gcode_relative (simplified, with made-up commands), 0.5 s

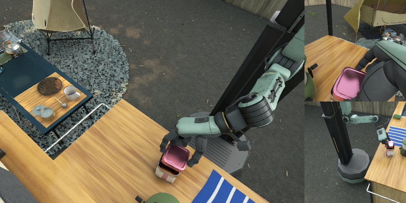R 555 -130 946, 49 4 -87, 21 -98 7, 51, tips 20 9 149, 19 104 150, 8 54 76, -14 52 67. Camera 793 -107 1523, -50 -30 -82, -60 79 8

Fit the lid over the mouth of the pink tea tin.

G91 G1 X9.4 Y-4.4 Z-11.4 A-0.4 B-0.7 C-0.3 S35.5
